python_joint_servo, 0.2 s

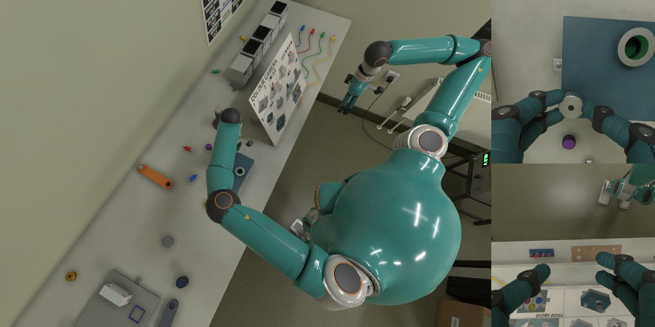R joints 106 112 -81 134 111 -88 -61, 300 -355 241, -1 0 -100, -25 97 1, 49, tips 0 -34 145, 12 33 147, -12 32 147. L joints 100 32 -81 70 -87 83 161, 549 37 105, 0 1 -100, -22 97 1, 17, tips 0 17 144, 12 -17 146, -12 -17 146. Torso joints 463. Base. Camera 250 337 969, 24 -31 -92, -77 -64 2
right.servo_j([1.854, 1.958, -1.412, 2.334, 1.943, -1.536, -1.057])
right.gripper.move(0.049)
right.move_thumb(0.000, -0.034, 0.145)
right.move_index(0.012, 0.033, 0.147)
right.move_middle(-0.012, 0.032, 0.147)
left.servo_j([1.740, 0.560, -1.411, 1.215, -1.514, 1.449, 2.809])
left.gripper.move(0.017)
left.move_thumb(0.000, 0.017, 0.144)
left.move_index(0.012, -0.017, 0.146)
left.move_middle(-0.012, -0.017, 0.146)
torso.move(0.463)
base.move(0.000, 0.000, 0.000)

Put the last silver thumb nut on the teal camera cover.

right.gripper.move(0.050)
right.move_index(0.012, 0.033, 0.146)
right.move_middle(-0.012, 0.033, 0.147)
left.servo_j([1.732, 0.556, -1.415, 1.214, -1.520, 1.440, 2.809])
left.gripper.move(0.002)
left.move_thumb(0.000, -0.009, 0.131)
left.move_index(0.012, 0.008, 0.135)
left.move_middle(-0.012, 0.006, 0.136)
